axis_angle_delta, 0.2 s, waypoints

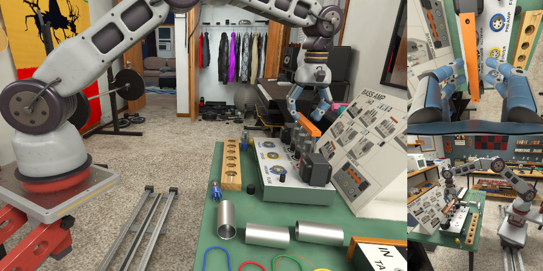R 736 -550 210, 2 2 -100, -33 94 1, 39, tips 18 -27 146, 18 27 147, -18 27 147, -18 -27 147. Camera -29 -609 391, 83 44 -34, 47 -88 1

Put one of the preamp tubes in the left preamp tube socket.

position: 3.0 4.2 0.6; rotation: -0.17 -0.35 -0.92 9.2; gripper: 3.9; thumb: 0.0 0.0 0.0; index: 0.0 0.0 0.0; middle: 0.0 0.0 0.0; ring: 0.0 0.0 0.0
